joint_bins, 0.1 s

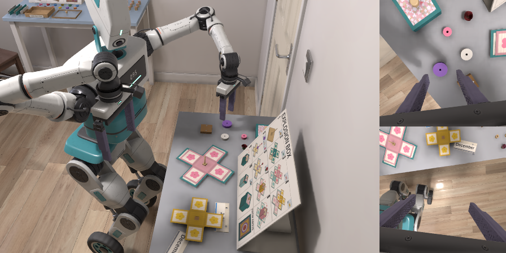R joints 10 129 23 113 -41 100 -148, 289 -332 319, 0 0 -100, 0 -100 0, 128. L joints 111 45 -113 103 -77 79 -137, 461 218 76, 0 0 -100, -18 -98 0, 66. Torso joints 285. Base. Camera 792 -973 1046, -30 70 -65, 92 39 -1

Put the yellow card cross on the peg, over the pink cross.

128 128 128 128 128 128 128 255 128 128 128 128 128 128 127 131 128 128 128 128
